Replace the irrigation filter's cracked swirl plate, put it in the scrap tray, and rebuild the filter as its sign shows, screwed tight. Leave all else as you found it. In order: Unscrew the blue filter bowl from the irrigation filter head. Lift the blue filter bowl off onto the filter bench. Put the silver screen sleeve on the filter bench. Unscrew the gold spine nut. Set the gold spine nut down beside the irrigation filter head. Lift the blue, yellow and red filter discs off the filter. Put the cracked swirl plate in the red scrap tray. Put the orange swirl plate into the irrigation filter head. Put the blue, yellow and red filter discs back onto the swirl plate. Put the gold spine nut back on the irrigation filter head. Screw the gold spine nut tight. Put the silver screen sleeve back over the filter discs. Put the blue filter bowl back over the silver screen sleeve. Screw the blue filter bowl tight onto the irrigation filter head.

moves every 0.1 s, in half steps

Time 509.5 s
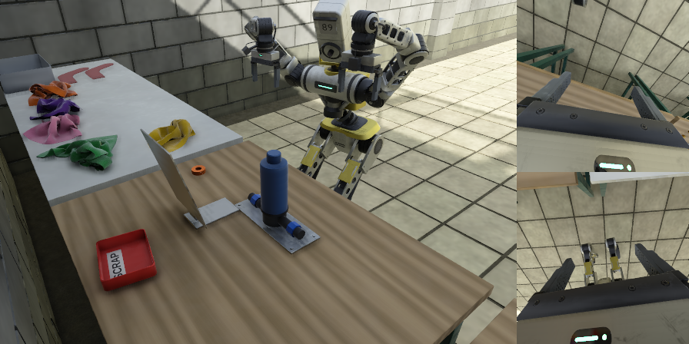C530 R504612620500600500429500570110e495571691 L576598537500600500571500430110e629573576

hold
R500496500 L500496500
R500488500e500488500 L500488500e500488500
R500476500e500474500 L500476500e502474500
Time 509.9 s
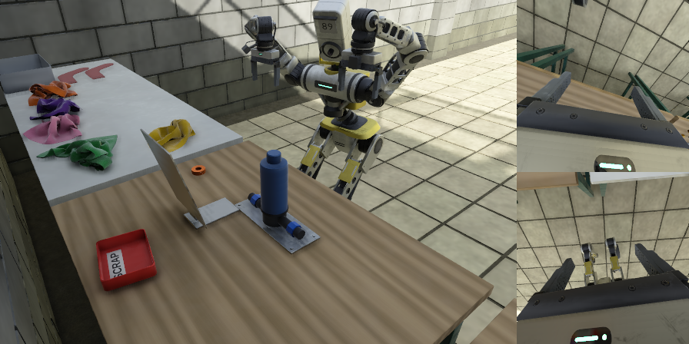C530 R504610620500600500429500570110e495570690 L576596537500600500571500430110e629572576

R500464500e500462500 L500464500e502464500
R500456500e500458500 L500456500e498458500
R500448500e502456498 L500448500e494456501
R500452500e502458498 L500452500e496458502
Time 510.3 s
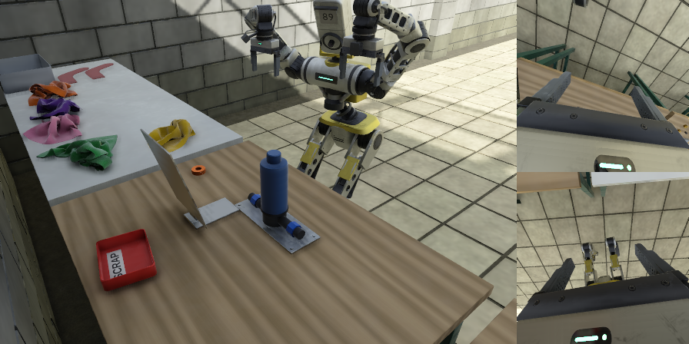C530 R504600620500600500429500570110e495561690 L576586537500600500572500430110e629563576

R500458500e500460500 L500460500e498460500
R500462500e500460500 L500462500e500460500
R500460500e500460500 L500460500e500460500
R500458500e500460500 L500458500e500460500
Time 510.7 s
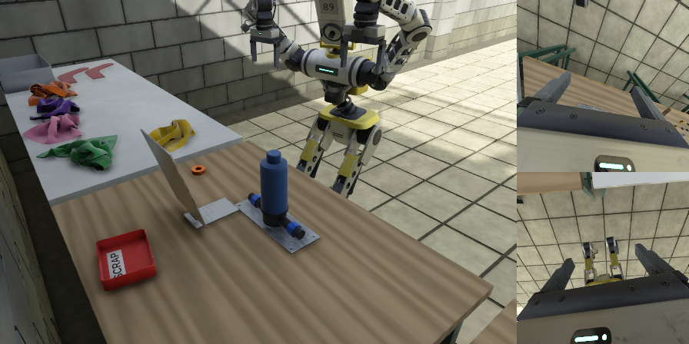C530 R504591620500600500429500570110e495552690 L576577537500600500572500430110e628554577

R500462500e498460500 L500462500e500460500
R500464500e498460500 L500462500e502460500
R500458500e500460500 L500458500e500458500
R500458500e500458500 L500458500e500458500
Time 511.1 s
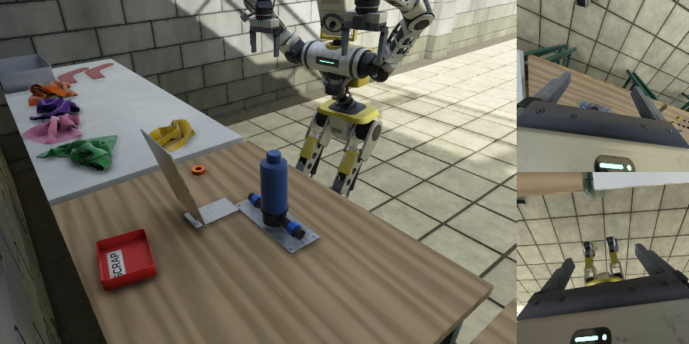C530 R504582620500600500429500570110e495543690 L576568537500600500571500430110e628545577

R500460500e500458500 L500460500e500458500
R500460500e500458500 L500460500e500460500
R500460500e500460500 L500460500e500460500
R500462500e500460500 L500462500e502460500
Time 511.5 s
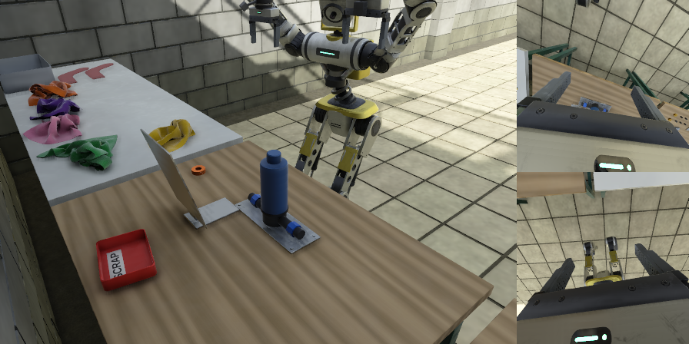C530 R504573620500600500429500570110e495534690 L576559537500600500572500430110e628536577

R500468500e498462502 L500468500e506462499
R500480500e496468502 L500478500e508470497
R500492500
hold
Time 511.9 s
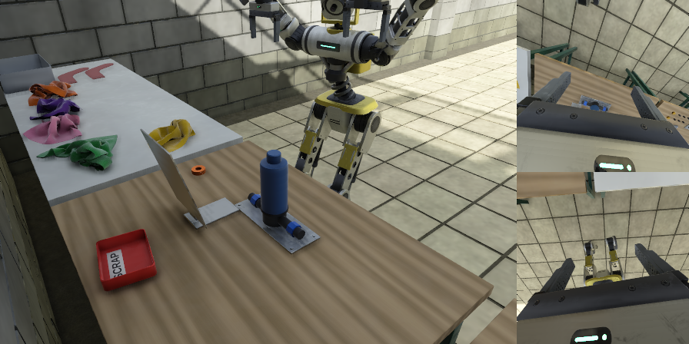C530 R504570620500600500429500570110e495528691 L576555537500600500571500430110e629529576

hold
hold
hold
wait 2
L504496500500502502500
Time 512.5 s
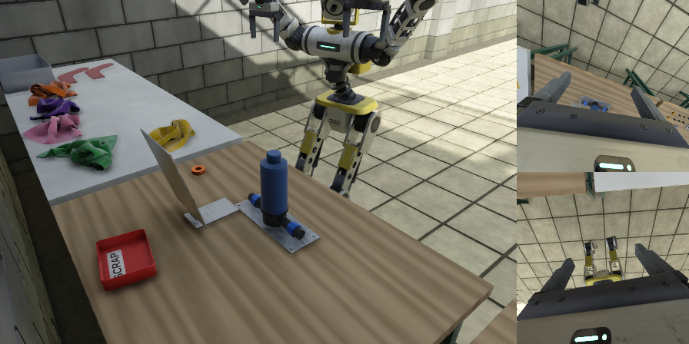C530 R504570620500600500429500570110e495528690 L576555537500600500571500430110e629530576

L508494501500504504500
L512492503500506504500e513496507
L516490504499508506500e517494512
L518488504499510508500e525496511
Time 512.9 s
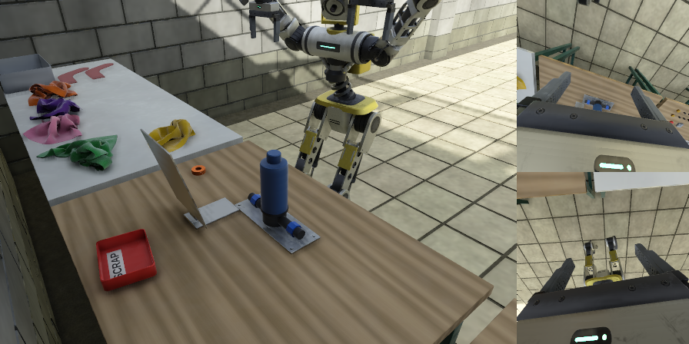C530 R504570620500600500429500570110e495528690 L579553538496600500568503426110e633529577

L522486506499512510500e531498511
L527486507499514512500e535498513
L529484509499516512500e539500516
L531484511499520514500e543502516
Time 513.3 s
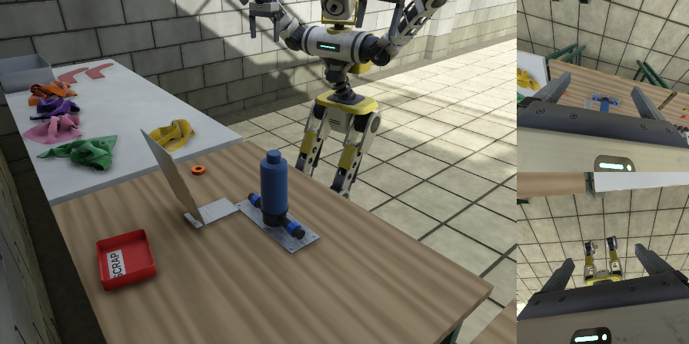C530 R504569620500600500429500570110e495528690 L584550539488599500560507420110e640529580

L533486511496522516500e549506517
L535486513496524520500e552510519
L535488515496526522500e554512521
L534490519496528522500e554516521
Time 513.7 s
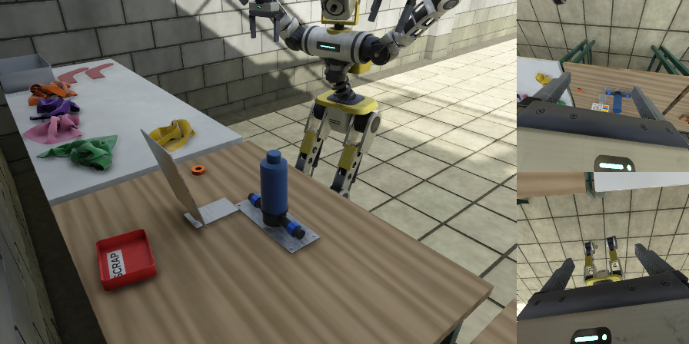C530 R504569620500600500429500570110e495528690 L593547543472596501540512409110e652531585

L534490521494530523500e554522519
L532492523493534525500e556528520
L528494527491536527500e557532518
L525498529489538531500e555538515
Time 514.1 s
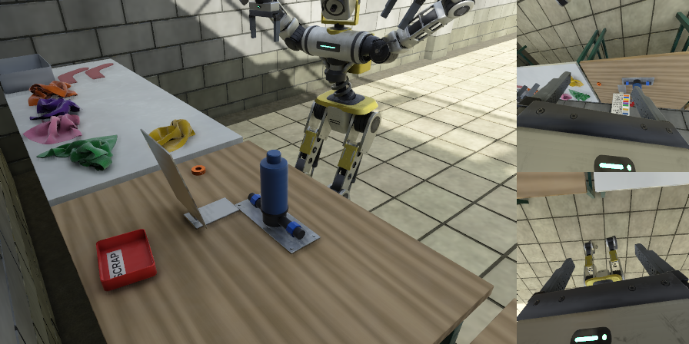C530 R504569620500600500429500570110e495528690 L599546548453588505512512401110e664537589

L524502526489538533500e553546513
L523512516487538533500e550558501
L519528496483536532500e546576484
L511548471479530530500e533590467
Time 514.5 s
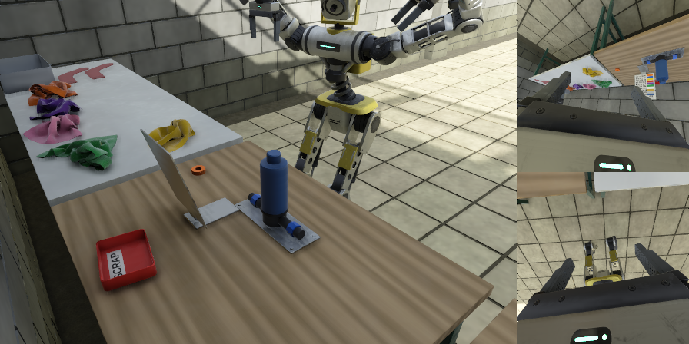C530 R504569620500600500429500570110e495528691 L604550550434575511483499402110e675550589

L496562455480524524500
L479566452478522520500
L462564458476524518500e485594444
L447558467474526518500e473592443
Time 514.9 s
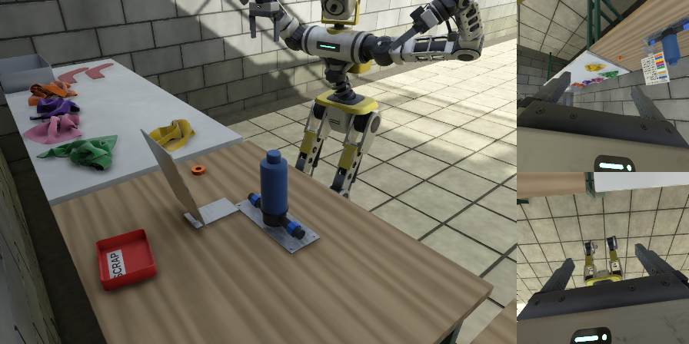C530 R504569620500600500429500570110e495528691 L598564540425565512466478408110e676571578

L430550473472528519500e459580444
L415538482468530519500e445574442
L402528492464532519500e433566443
L393518508462536516500e425550448
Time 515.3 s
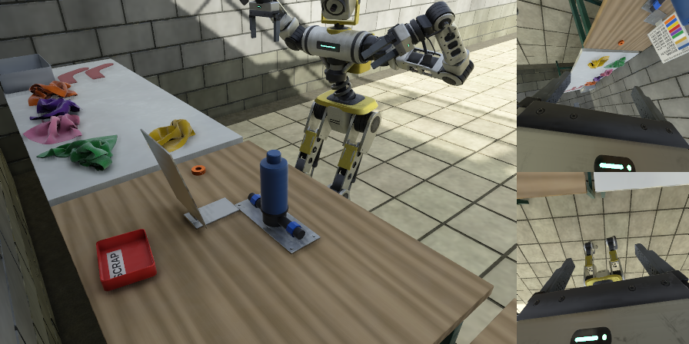C530 R504569620500600500429500570110e495528691 L578572537420557515451451428110e664588565

L386518531465546511500e413532449
L391524550467554505500e410514455
L403526563470556499500e419502466
L417526570472556495500e424488472
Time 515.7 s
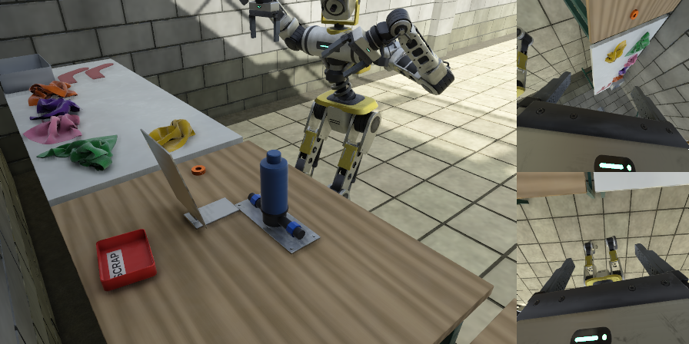C530 R504569620500600500429500570110e495528690 L555577549428561533430436467110e645592556

L427522571471554493500e424474476
L435520572469552491500e426466481
L441518573469552491500e427464485
Re498496498 L449518567467550491500e430458493
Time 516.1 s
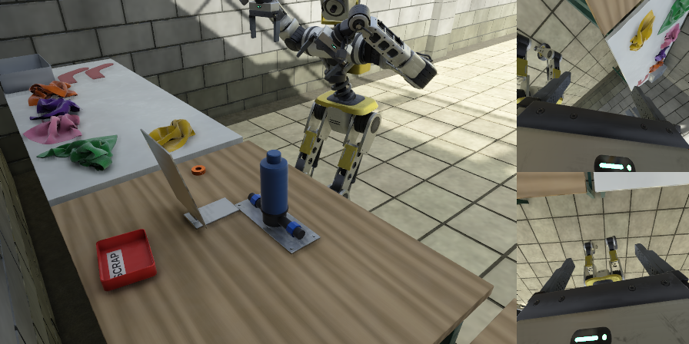C530 R504569620500600500429500570110e495528690 L541582565449575542422439513110e628585551

L458518562467548491500e440452498
L468518557467546489500e439446504
L475516550467542487500e445446509
L480516540469538487500e453450511
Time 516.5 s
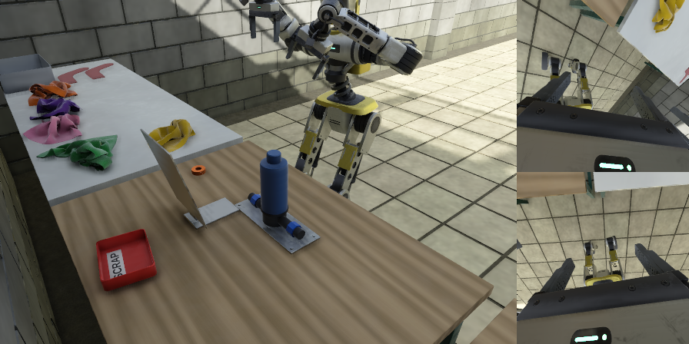C530 R504569620500600500429500570110e495528690 L534585576470589535428455553110e615574552

L485514533469534487500e458450514
L489514527471532487500e462452516
L494510522473528487500e468450519
L497508514475524487500e472456519
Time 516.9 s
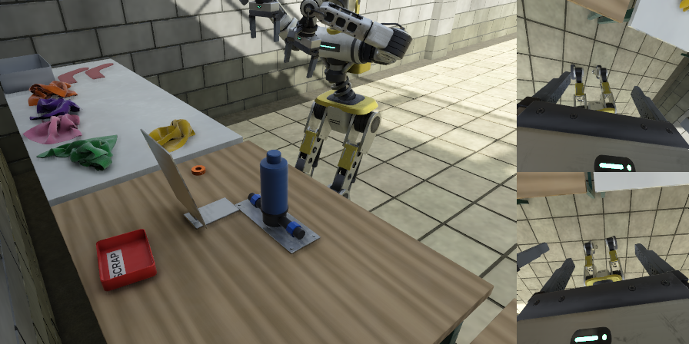C530 R504569620500600500429500570110e495528690 L532588582486597520440476576110e606563556

L499508510477522488500e476460520
L499506506479518488500e478464520
L500504502483514490500e482468518
L500504500487512491500
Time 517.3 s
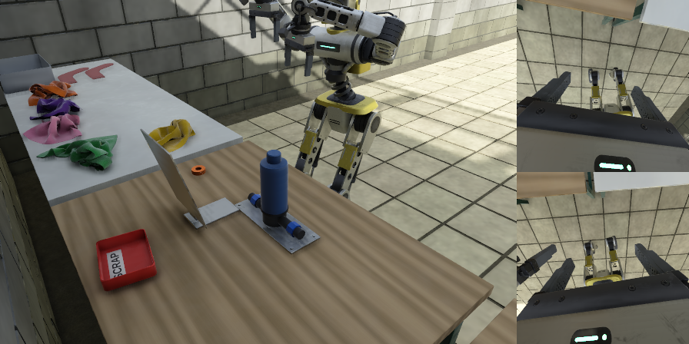C530 R504569620500600500429500570110e495528690 L532590583496600506449493586110e602555560

L502502500489510493500e489480513
L502500500490508495500
L502500500494504497500
L500500500496502498500
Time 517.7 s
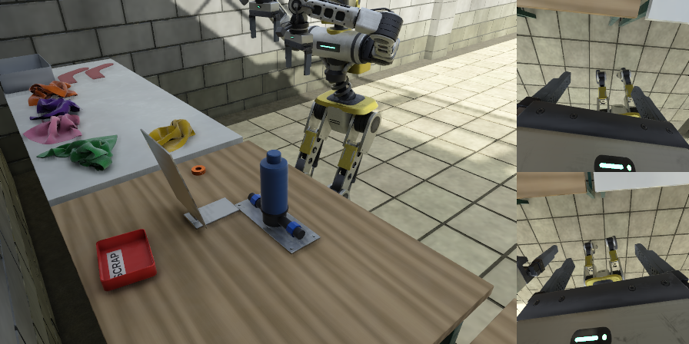C530 R504569620500600500429500570110e495528690 L533590583500600500454499589110e600552562

Le500492504
hold
hold
hold
B500500501
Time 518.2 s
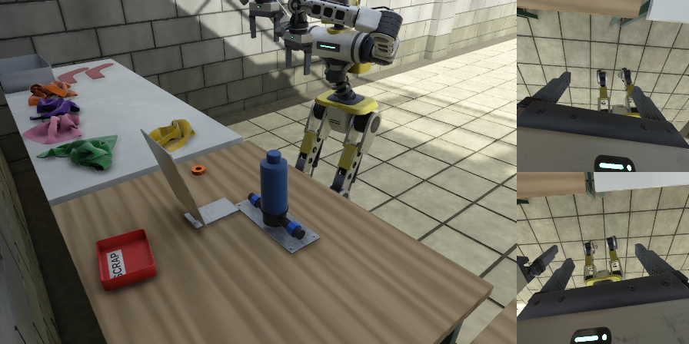C530 R504569620500600500429500570110e495528690 L532590583500600500454500589110e600551562

B500500506
B500500513
B500500522
L502500498 B500500531
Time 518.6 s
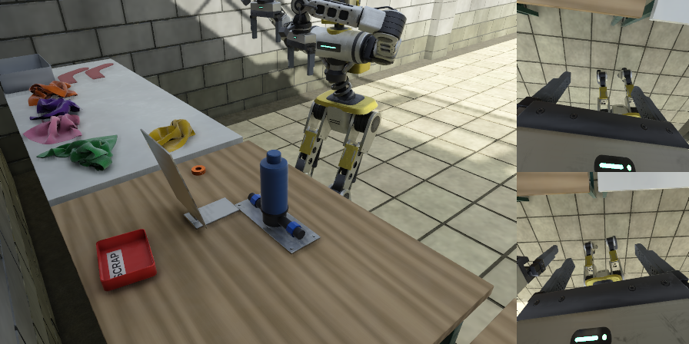C530 R506569617500600500426500567110e494528687 L536590581500600500450500587110e604551563

B500500539
B500500546
R502500498 B500500552
B500500558
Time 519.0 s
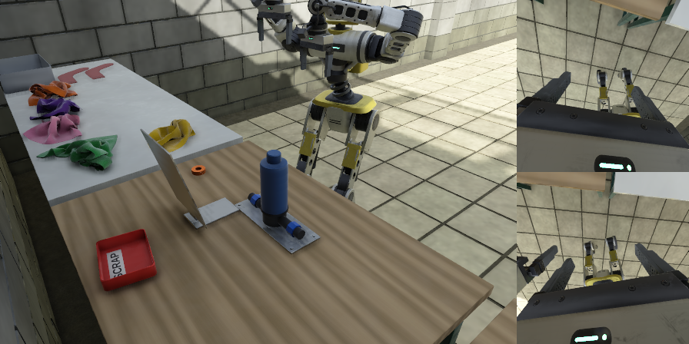C530 R515569606500600500417500556110e493528673 L549590574500600500439500579110e619551566

B500500564
B500500570
L502500500 B500500574
B500500577
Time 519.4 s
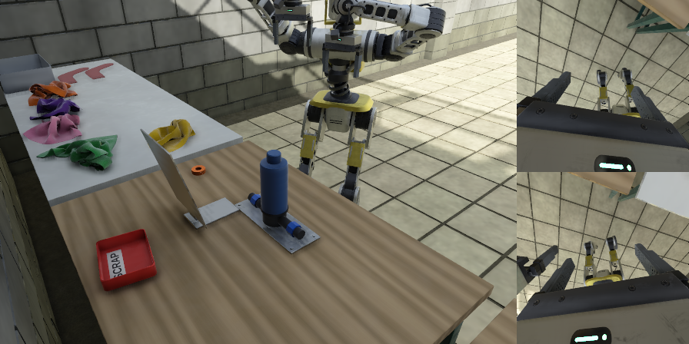C530 R531569592500600500407500538110e495528653 L571590568500600500424500565110e641551574

B500500579
L500500500 B500500581
B500500581
B500500581
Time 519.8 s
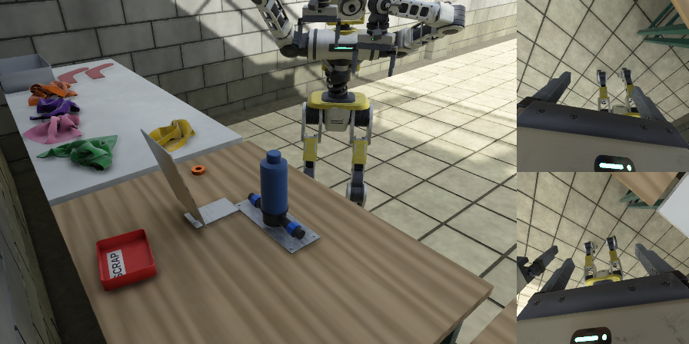C530 R552569580500600500401500514110e503528631 L598590567500600500410500544110e664551590

B500500580
L500500500 B500500578
B500500574
B500500571
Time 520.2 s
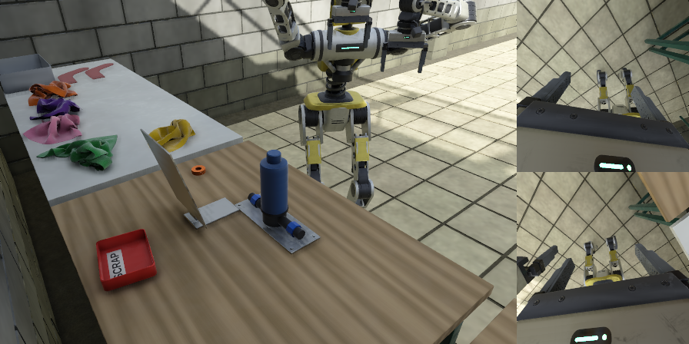C530 R576569574500600500400500490110e516528611 L623590572500600500402500521110e682551610

B500500566
B500500561
B500500555
L498500500 B500500548
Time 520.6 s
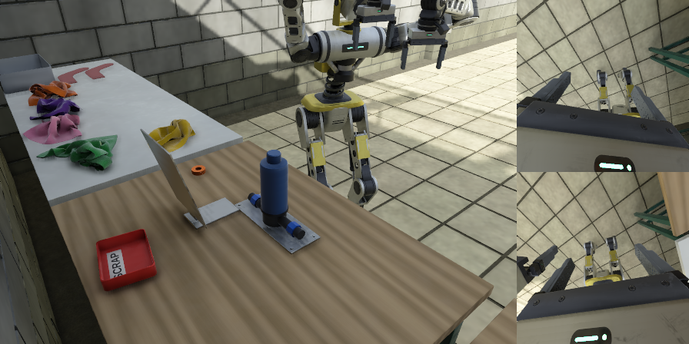C530 R595569573500600500404500471110e529528598 L642590580500600500400500502110e692551629

B500500541
B500500533
B500500525
R498500500 B500500517
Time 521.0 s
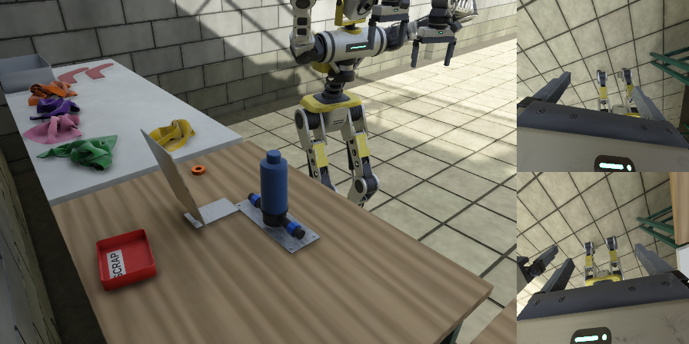C530 R606569574500600500408500461110e537528592 L651590586500600500400500492110e696551640

L498500498 B500500509
R498500498 B502500500
B506500491
B512500483
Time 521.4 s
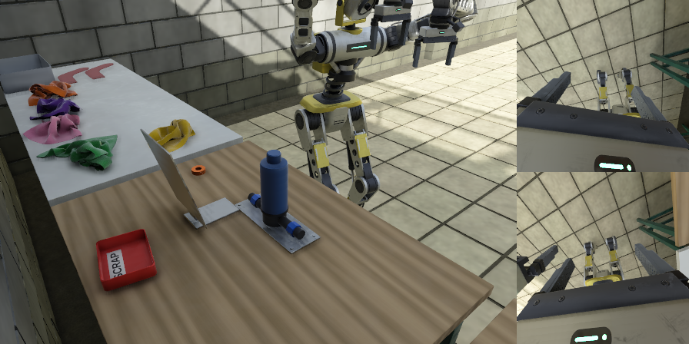C530 R606569573500600500408500461110e538528591 L652590585500600500400500491110e696551639

B518500476
R498500498 B524499468
L498500498 B530499461
B535499454
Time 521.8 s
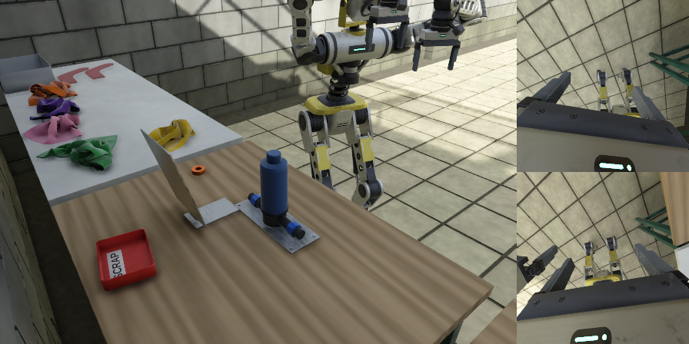C530 R600569563500600500405500470110e534528587 L647590570500600500400500501110e696551620

B540498447
B544497441
B548497436
B551497431
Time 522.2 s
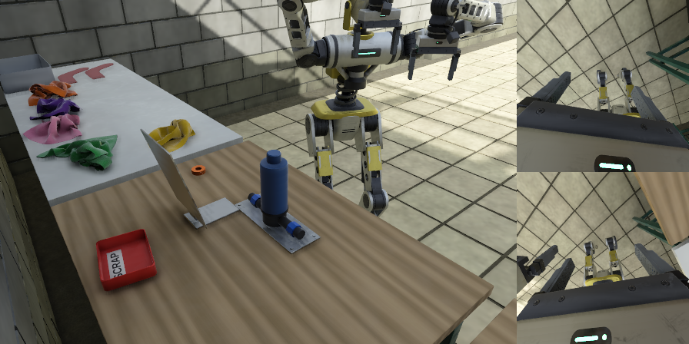C530 R586569544500600500401500487110e525528580 L633590543500600500402500518110e691551583

B554496427
B557496424
B559496421
R498500500 L498502500 B560495419
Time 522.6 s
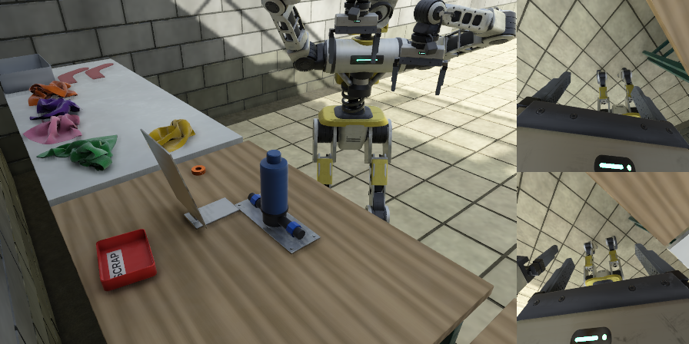C530 R564569524500600500401500510110e513528574 L610590513500600500409500541110e675551538

B560495418
B560495418
B560496419
B559496421
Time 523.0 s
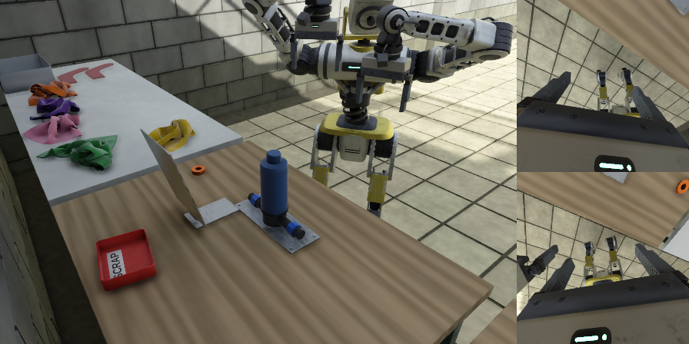C530 R535569510500600500406500535110e498528570 L576590487500600500422500562110e646551496

B558496423
B556496426
B552496429
B549497434
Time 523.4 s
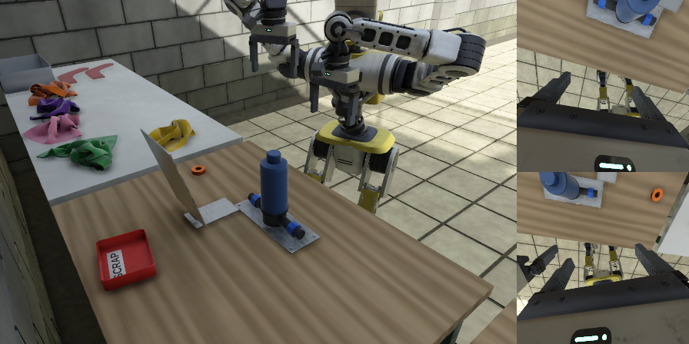C530 R506569503500600500417500555110e484528571 L541590472500600500438500578110e611551464

R502500502 B545498439
B541498445
B536498451
B531499458
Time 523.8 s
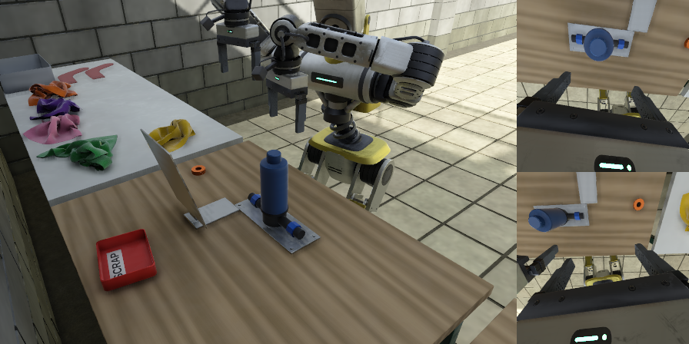C530 R486569502500600500426500568110e474528573 L516590466500600500451500587110e580551446

L502498500 B526499466
B520500473
B514500481
R502498500 B508500489
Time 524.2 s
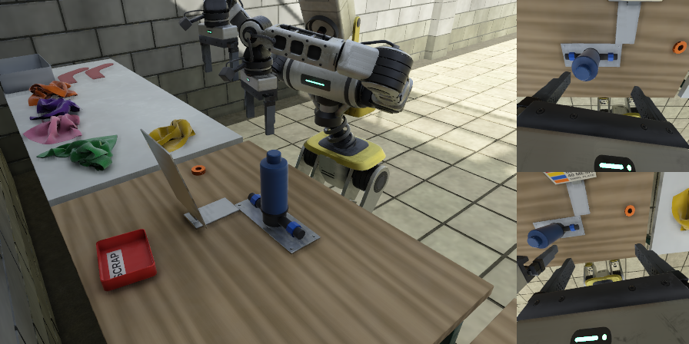C530 R473570504500600500434500575110e469528574 L498590464500600500460500592110e564551439

L504500500
R502500498
hold
R500500500
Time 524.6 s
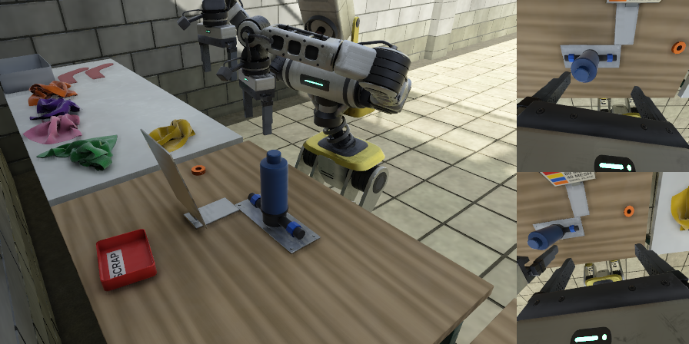C530 R472569504500600500434500575110e468528574 L498590464500600500461500592110e563551438

L498500500
hold
hold
L509516491
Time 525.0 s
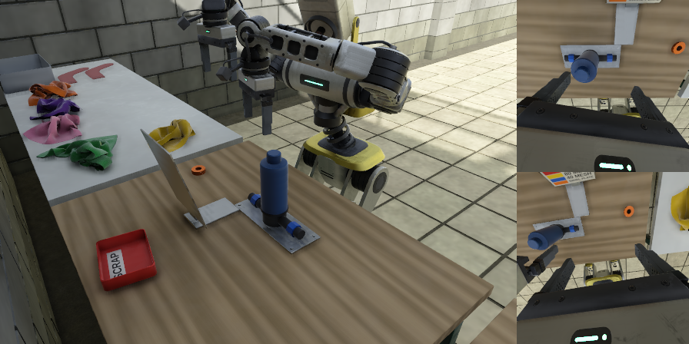C530 R472569504500600500434500575110e468528574 L498590464500600500461500592110e563551438

L520532482
L533548469
L540558464
L535566467
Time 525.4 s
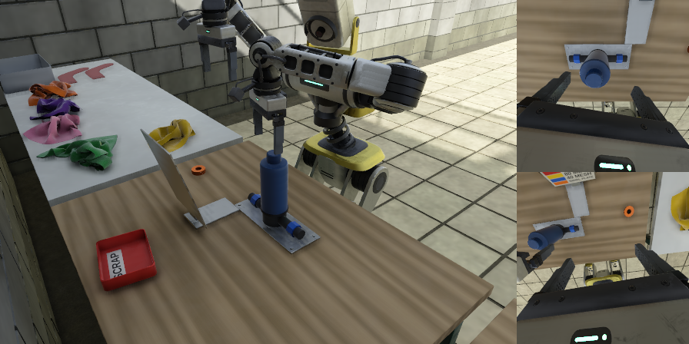C530 R472569504500600500434500575110e468528574 L504600458500600500461500592110e570557433

L524566476e534528481
L513562489
L504556498
L500546500
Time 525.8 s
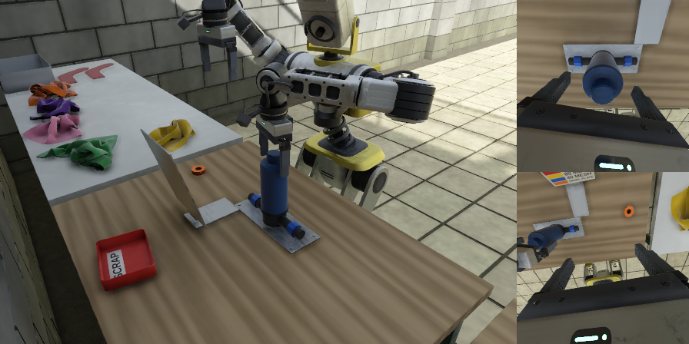C530 R472569504500600500434500575110e468528574 L508615455500600500461500592110e575563430

L500536500
L500520500
hold
hold
L500500500500500500460
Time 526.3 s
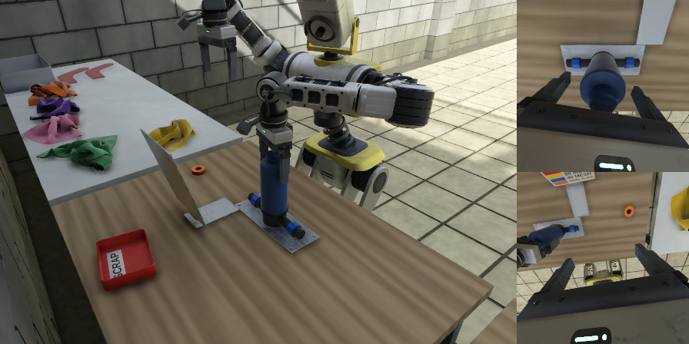C530 R472569504500600500434500575110e468528574 L508618455500600500461500592110e575566429

L500500500500500500460
L500500500500500500460
L500500500500500500460
L500500500500492500490
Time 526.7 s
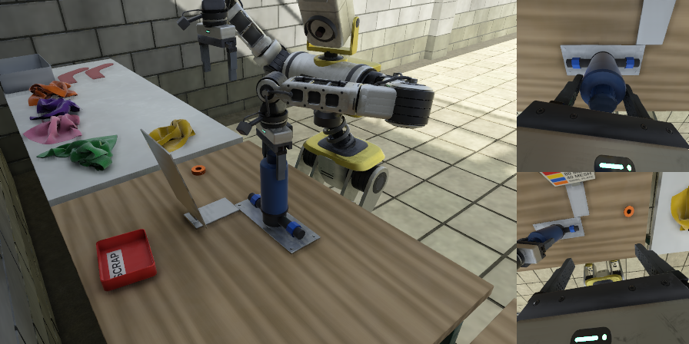C530 R472569504500600500434500575110e468528574 L508618455500600500461500592070e575566429

L500500500500454500490e502490502
L500498500500412500490
L500498500500392500500
L500498500500388500500e504484504
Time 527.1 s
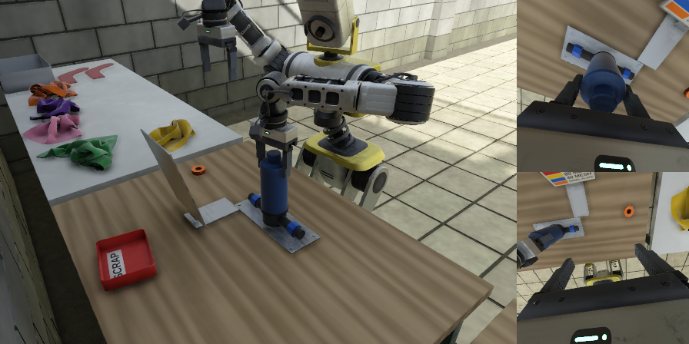C530 R472569504500600500434500575110e468528574 L508618455500600500419500558070e575564430

L500498500500390500500
L500498500500390500500
L500498500500390500500e504482504
L500498500500390500500
